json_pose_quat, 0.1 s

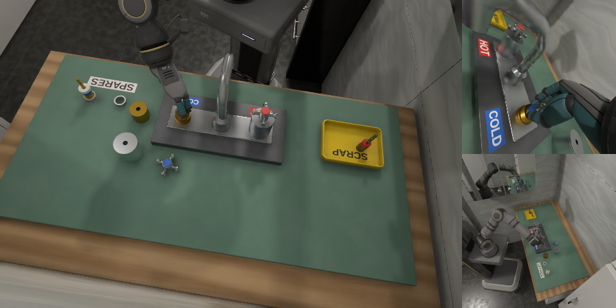R 509 119 84, 1 3 -100, 53 85 3, 12, tips 13 29 104, 20 53 106, 6 55 105. Base. Camera 752 372 616, -35 -16 -92, -53 85 5
{"arm": {"position": [0.509, 0.119, 0.084], "rotation": [0.003, 0.277, 0.961, 0.017], "gripper": 0.012, "thumb": [0.013, 0.029, 0.104], "index": [0.020, 0.053, 0.106], "middle": [0.006, 0.055, 0.105]}, "base": [0.000, 0.000, 0.000]}

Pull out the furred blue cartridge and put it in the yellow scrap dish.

{"arm": {"position": [0.510, 0.118, 0.095], "rotation": [0.004, 0.277, 0.961, 0.018], "gripper": 0.000, "thumb": [0.017, 0.057, 0.090], "index": [0.017, 0.035, 0.099], "middle": [0.005, 0.042, 0.099]}}
